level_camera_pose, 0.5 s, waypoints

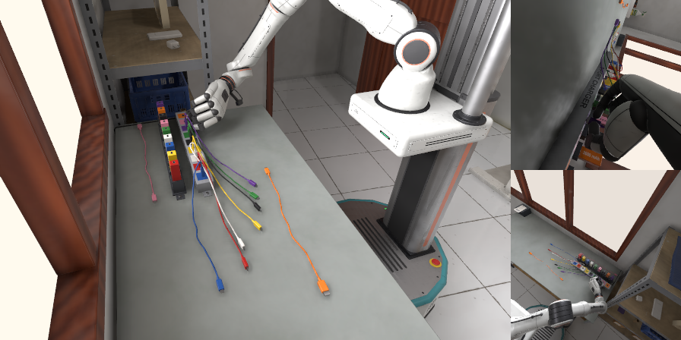R -242 598 1056, -89 37 -26, 29 1 -96, 1, tips 25 49 156, 26 80 157, 9 64 89, -14 61 80, -31 59 72. Base. Camera 651, 0 61 80, 100 0 0
R440649514411537474529501404001t500500500i500500500m500500500r500500500l500500500 B500500500

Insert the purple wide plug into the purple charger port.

R440651514411538474529501404000t504528485i505475484r500500499l501500500
